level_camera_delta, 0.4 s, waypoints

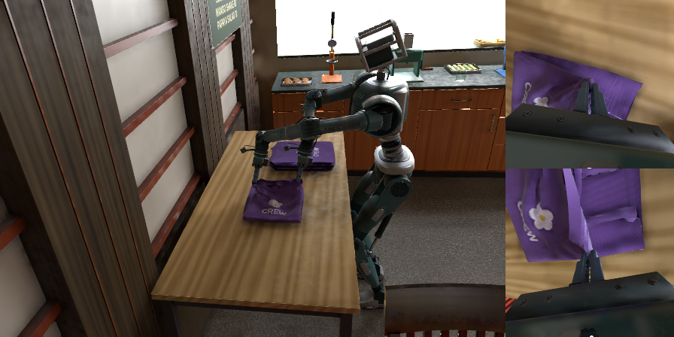R 149 925 1638, -25 94 -24, 11 27 96, 4. L -57 929 1664, -26 93 -25, 12 29 95, 6. Base. Camera 1811, -3 46 89, 100 7 0

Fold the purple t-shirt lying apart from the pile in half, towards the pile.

R502509516496500501496 L502509517496499500499 B500500500
